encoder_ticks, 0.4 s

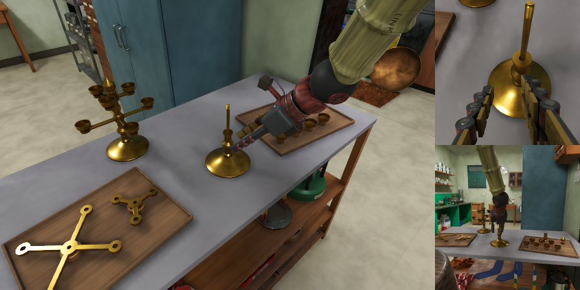R joints 28 11 49 94 100 27 42, 626 -172 921, 62 18 -76, 28 -96 0, 37. Torso joints 258. Camera 260 232 1348, 59 -51 -63, -67 -74 -2
2364,2171,2601,3122,3187,2358,2529,37,258

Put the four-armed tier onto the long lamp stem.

2272,2120,2629,3169,3200,2344,2504,30,258
